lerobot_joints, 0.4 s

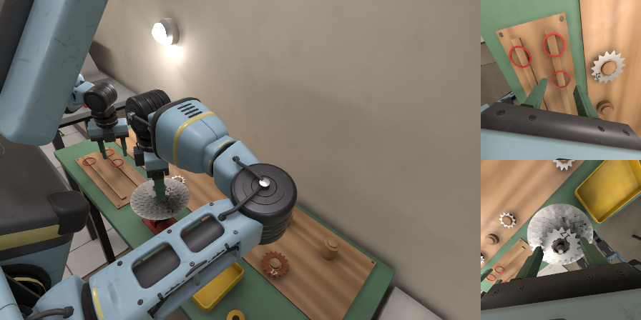R joints 125 14 -86 108 -79 95 -57, 391 -2 160, -1 -2 -100, -47 -88 3, 72. L joints 110 68 -89 121 86 -87 118, 421 321 50, 1 -1 -100, 90 -43 1, 52. Torso joints 414. Base. Camera 139 -455 652, 61 49 -62, 69 -72 10
{"right_j1.pos": 124.9, "right_j2.pos": 14.3, "right_j3.pos": -85.7, "right_j4.pos": 108.1, "right_j5.pos": -79.0, "right_j6.pos": 94.8, "right_j7.pos": -57.4, "right_grip.pos": 65, "left_j1.pos": 110.0, "left_j2.pos": 68.2, "left_j3.pos": -89.2, "left_j4.pos": 121.2, "left_j5.pos": 85.7, "left_j6.pos": -86.6, "left_j7.pos": 117.9, "left_grip.pos": 47, "t1.pos": 413.9, "forward.pos": 0.0, "left.pos": 0.0, "turn_left.pos": 0.0}

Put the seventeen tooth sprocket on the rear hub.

{"right_j1.pos": 124.7, "right_j2.pos": 13.8, "right_j3.pos": -86.0, "right_j4.pos": 107.8, "right_j5.pos": -79.1, "right_j6.pos": 94.8, "right_j7.pos": -57.2, "right_grip.pos": 53, "left_j1.pos": 110.0, "left_j2.pos": 68.2, "left_j3.pos": -89.2, "left_j4.pos": 121.3, "left_j5.pos": 85.7, "left_j6.pos": -86.6, "left_j7.pos": 117.9, "left_grip.pos": 47, "t1.pos": 413.9, "forward.pos": -0.1, "left.pos": 0.0, "turn_left.pos": 0.0}
